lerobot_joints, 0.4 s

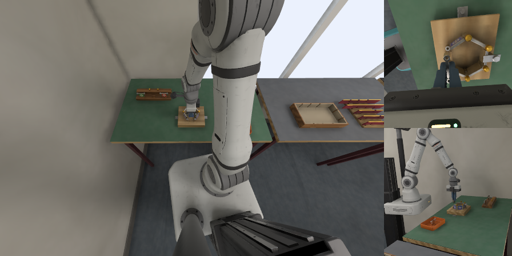R joints -7 18 134 0 29 -71, 421 48 100, -1 0 -100, 98 -21 -1, 5. Torso joints 491. Base. Camera -11 136 706, 49 -10 -87, -21 -98 0
{"j1.pos": -7.5, "j2.pos": 17.7, "j3.pos": 134.1, "j4.pos": 0.3, "j5.pos": 28.6, "j6.pos": -70.9, "grip.pos": 4, "t1.pos": 491.4, "forward.pos": 0.0, "left.pos": 0.0, "turn_left.pos": 0.0}

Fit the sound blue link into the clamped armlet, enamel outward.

{"j1.pos": -7.4, "j2.pos": 20.9, "j3.pos": 134.5, "j4.pos": 0.4, "j5.pos": 25.0, "j6.pos": -71.0, "grip.pos": 0, "t1.pos": 491.4, "forward.pos": 0.0, "left.pos": 0.0, "turn_left.pos": 0.0}
